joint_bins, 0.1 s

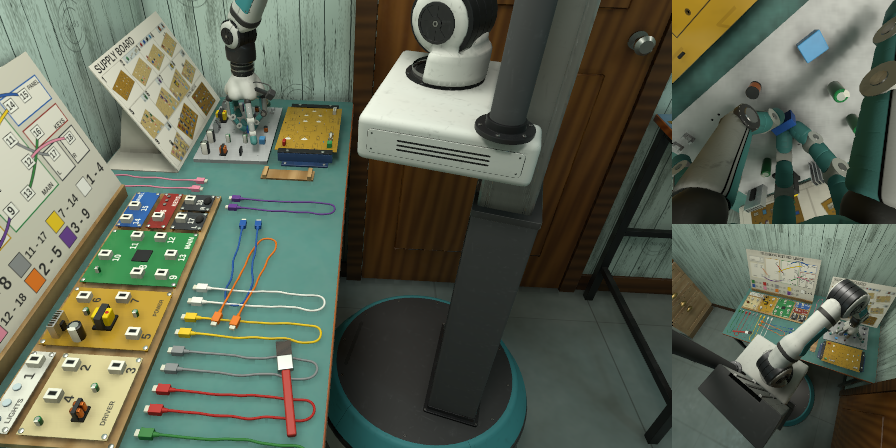R joints 20 55 92 0 33 -36, 594 -195 810, 0 0 -100, 96 28 0, 11, tips 0 -13 147, 111 -36 131, 8 11 147, -8 11 147, -111 -36 131. Torso joints 742. Base. Camera -31 914 1461, 24 -74 -62, -95 -32 1

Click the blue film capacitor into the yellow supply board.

128 128 128 128 128 128 0 128 128 127 128 128 128 127 127 127 128 128 128 128 128 128 128 128 128 128
